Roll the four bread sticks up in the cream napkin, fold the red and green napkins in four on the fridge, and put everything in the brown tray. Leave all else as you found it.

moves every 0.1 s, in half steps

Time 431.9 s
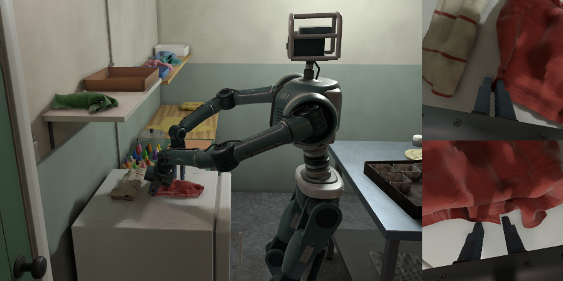C519 R464688679500600500415500552030e519606721 L438688643463587534593536508008e512622574

R506502494500536500500
R505504496500534500500e498494496
R505504496500534500500
R502504497500534500497
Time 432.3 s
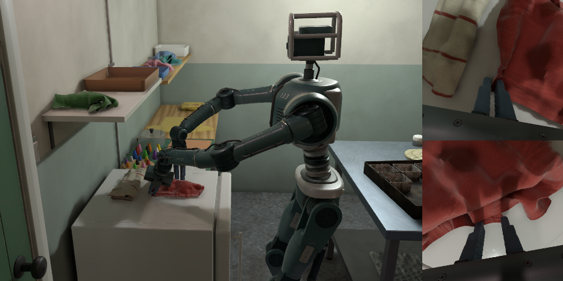C519 R465689677500600500431500572027e518605720 L438688643463587534593536508008e512622574

R501504498500536500500
R501504498500532500500
R501504498498522499500
R501506498498512499500
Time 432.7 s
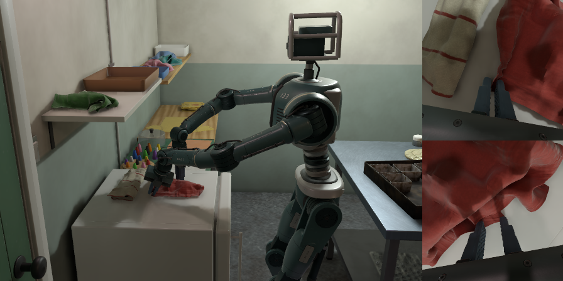C519 R465690677500600500449500586024e518606720 L438688643463587534593536508008e512622574

R500510500500506500500
R500512500
R500510500
R500506500
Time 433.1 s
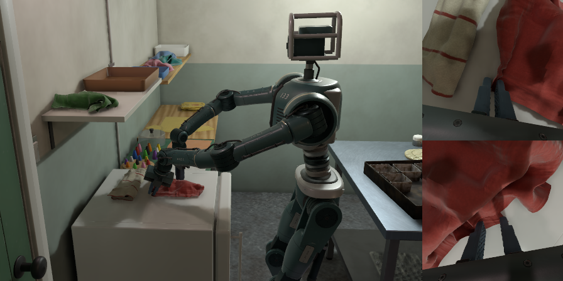C519 R465692677500600500451500587024e518607720 L438688643463587534593536508008e512622574

R500506500
hold
hold
R502506501500500500497
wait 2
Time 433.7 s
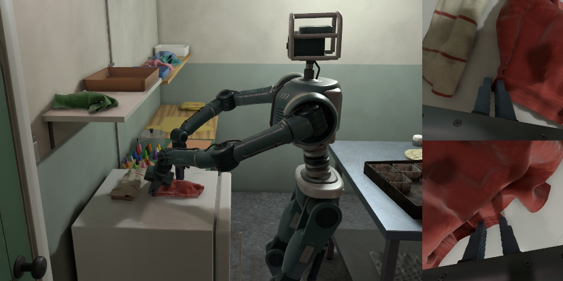C519 R465692677500600500452500588022e518607720 L438688642463586534593537508008e512622574

hold
R502506501500498500496
hold
hold
hold
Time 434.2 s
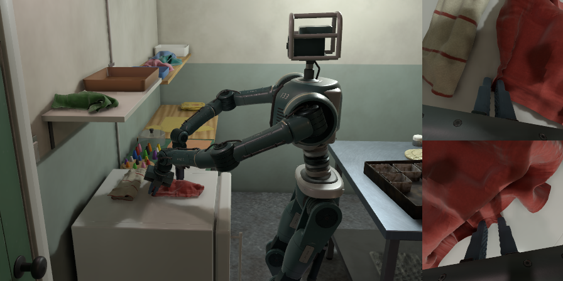C519 R465692677499600500451500587018e519607720 L438688642463586534593537508008e512622574

R502506501501500498497
R503506502
hold
hold
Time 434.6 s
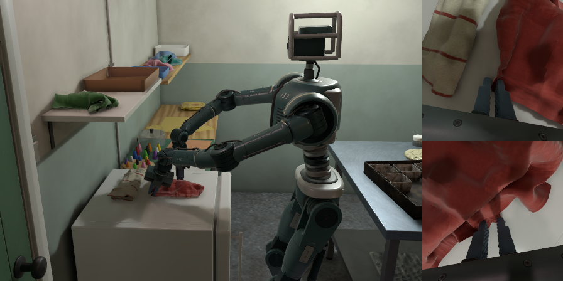C519 R465692677500600500451500587015e519607720 L438688642463586534593537508008e512622574

R502506501500500500497
hold
hold
R503506502501500498497
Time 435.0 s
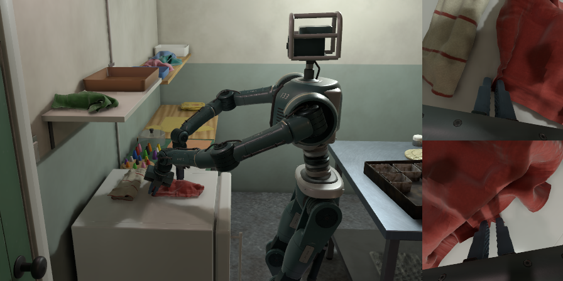C519 R465692677499600500451500587012e519607720 L438688642463586534593537508008e512622574

hold
hold
R502506501500498500497
hold
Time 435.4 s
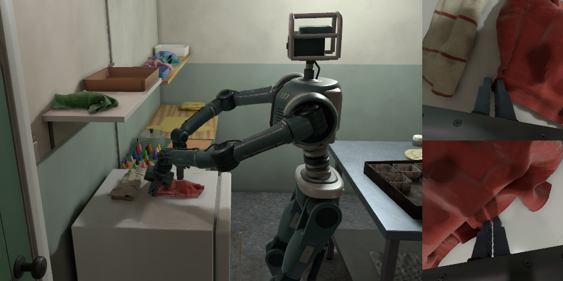C519 R465692677499600500451500587002e519607720 L438688642463586534593537508008e512622574

R502506504501500498506
R502506504501500498504
hold
hold
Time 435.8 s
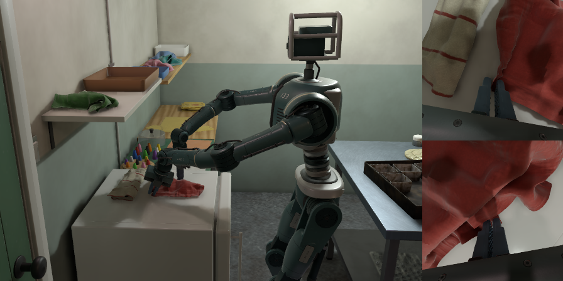C519 R466692677500600500451500587003e519607720 L438688642463586534593537508008e512622574

hold
R502506501500500500495
hold
R502506504
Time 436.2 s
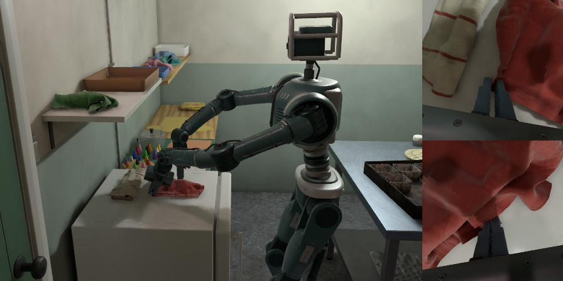C519 R466692677499600500451500587001e519607720 L438688642463586534593537508008e512622574

hold
hold
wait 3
R502500504501502498500
R506494506501504498500
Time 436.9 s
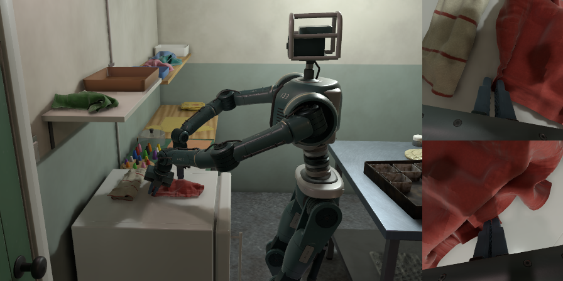C519 R466692677500600500452500588001e519607721 L438688642463586534593537508008e512622574

R509486505501508498500
R513480505500510500500
R518482508500516500500e504480521
R522488510500522500500
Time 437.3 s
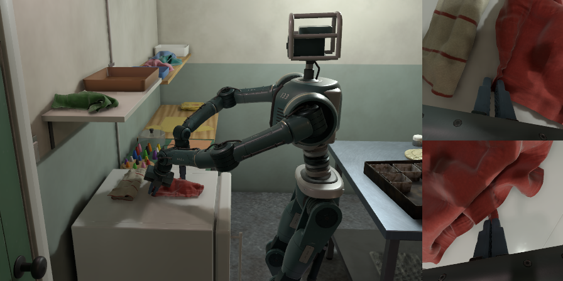C519 R469688679500600500460500591001e520604724 L438688642463587534593536508008e512622574

R529492510500524500500
R536492514500526500500
R539492516500526500500
R541496513499524497500
